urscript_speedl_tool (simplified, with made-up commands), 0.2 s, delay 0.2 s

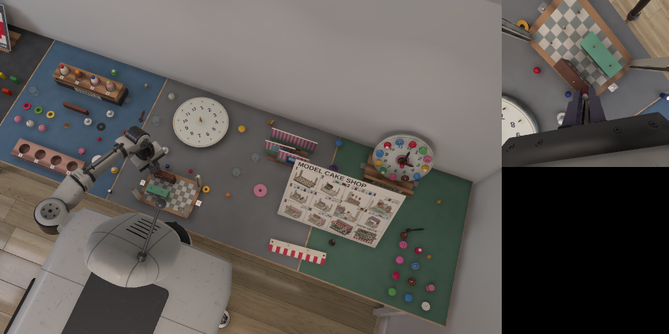R -311 1551 572, 11 99 -13, -76 0 -65, 13. Base. Camera 1643, 3 94 35, 100 -3 0

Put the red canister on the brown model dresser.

speedl(in_tool([0.000, 0.000, 0.000, 0.00, 0.00, 0.00]), a=5)
rq_move(195)
set_base([0.000, 0.000, 0.00])
